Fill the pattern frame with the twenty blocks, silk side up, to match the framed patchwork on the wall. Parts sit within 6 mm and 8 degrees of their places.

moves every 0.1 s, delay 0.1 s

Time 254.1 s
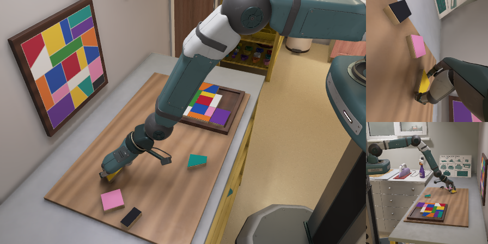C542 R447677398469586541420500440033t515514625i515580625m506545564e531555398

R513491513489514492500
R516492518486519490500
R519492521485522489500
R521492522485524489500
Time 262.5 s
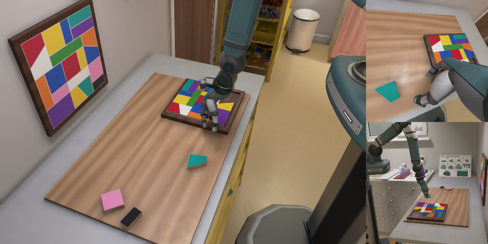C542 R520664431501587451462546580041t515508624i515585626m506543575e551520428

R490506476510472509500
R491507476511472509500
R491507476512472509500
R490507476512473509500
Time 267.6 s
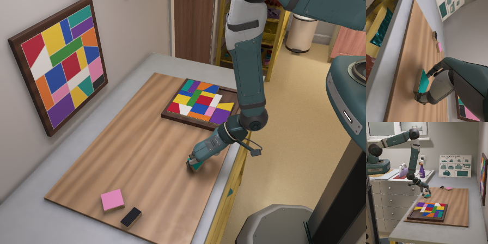C542 R511677408475587542414500448033t516514624i515579625m506545565e534542405

R502489503500500500500
R506486515499505499500
R511486529498510499500
R516485541498514499500
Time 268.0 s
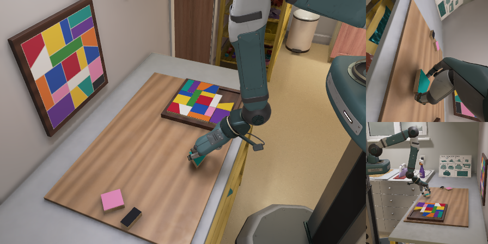C542 R513672413477587543412500452033t516514624i515579625m506545565e536538407

R519485549497517499500
R521486553497520499500
R522487556497520500500
R522491557497521500500
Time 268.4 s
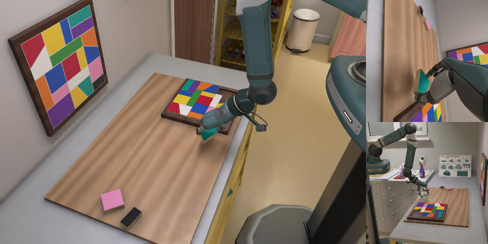C542 R522666433489590543403500477033t516514624i515579625m506545565e541531422

R522495558497521499500
R523498558497521499500
R523501559498520500500
R523503557498519500500
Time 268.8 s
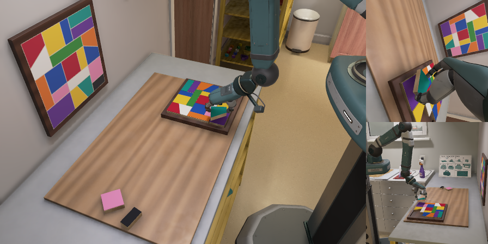C542 R531665457503592540400500508033t516514624i515579625m506545565e551527440

R522505554498518500500
R519505546498515501500
R515505536498512501500
R511505525499508500500
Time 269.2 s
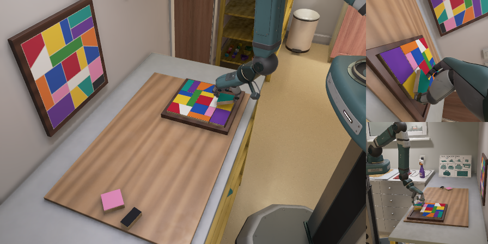C542 R540667478512593535405500532033t516514624i515579625m506545565e561528454

R508505516500505500500
R504503508
hold
hold
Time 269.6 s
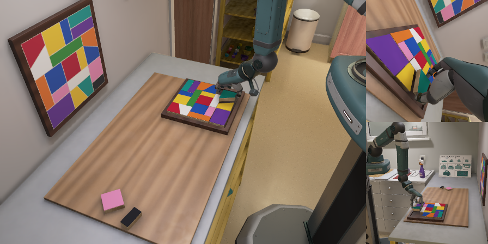C542 R542668484513593533408500538033t516514624i515579625m506545565e564530458

hold
R500501500501499499500
R501503500503498500500
R501506498505498503500t499507500
R502508497507499505500
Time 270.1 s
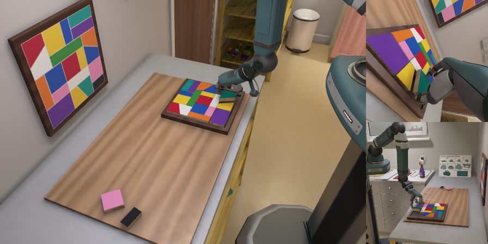C542 R543669484513593535407499537033t516514624i515579625m506545565e564531458

R502508498506500506500
R502506498504501505500
R501504498502500503500
R500503498t500505500i500495500
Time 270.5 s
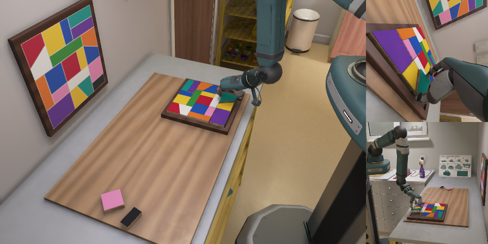C542 R543672483506590543407489536033t515514625i515579625m506545565e561538461

Rt500502500i500498500
R499500499t500499500i500501500
Rt500497500i500503500
Rt500495500i500505500
